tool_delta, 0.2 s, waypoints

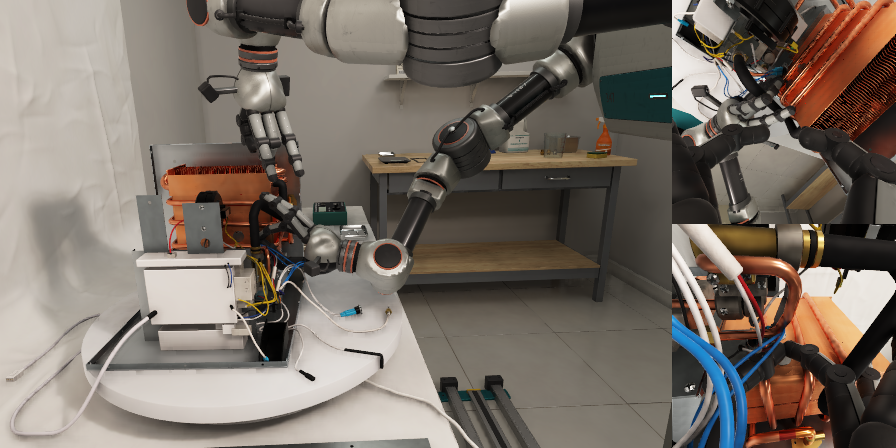R -140 242 802, -96 -15 21, 12 -98 -14, 0, tips 0 -7 143, 23 94 135, 0 5 146, -23 78 145. L -136 80 766, -11 96 27, -54 -29 79, 24, tips 0 22 129, 23 -102 129, 0 -20 131, -23 -103 129. Base. Camera 475, -1 26 97, 100 3 0

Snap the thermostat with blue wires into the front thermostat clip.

R501499499501500500500t500508497i500495504m500484492r500500500 L501500500500500500501t500500500i500499500m500500500r500500500 B500500500
